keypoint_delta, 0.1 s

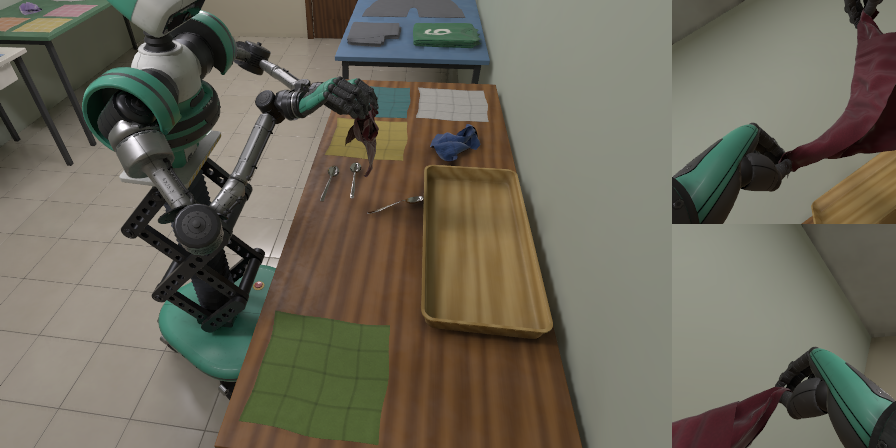R 45 468 901, 86 40 -33, 37 -92 -14, 0, tips 14 45 122, 20 54 125, 4 53 123, -13 50 122, -28 52 109. L 82 620 1202, 79 52 -32, -48 86 20, 0, tips 18 -51 120, 16 -61 126, 5 -47 122, -13 -49 122, -27 -51 110. Base. Camera 1680, -2 66 75, 100 3 0

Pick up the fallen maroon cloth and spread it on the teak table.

R505488523495498484494498483t504519490i499486494m500496498r500500500l500500500 L500513496492509496497502492t501481489i504523491m500502499
